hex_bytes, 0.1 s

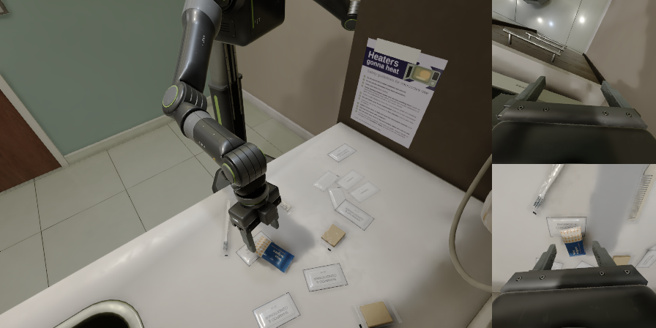R -4 551 326, 13 98 -13, 69 1 72, 70. L 680 526 1128, 0 100 0, 59 0 81, 110. Camera 616, -6 70 71, 100 8 0

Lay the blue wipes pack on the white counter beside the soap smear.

7937F481D7C98227795C1800800800800800800000
